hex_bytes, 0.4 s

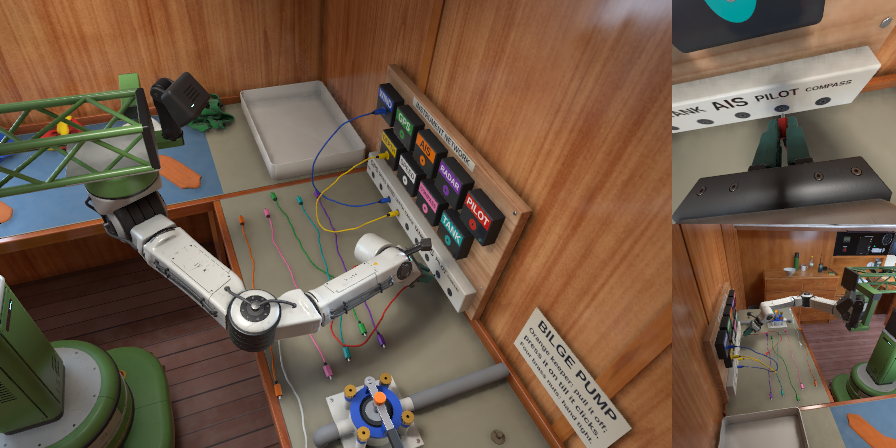R 290 967 772, 70 67 26, 35 0 -94, 14. Base. Camera 1865, 4 71 70, 100 -5 0

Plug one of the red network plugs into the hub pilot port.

82C808842800800800FFF800800800
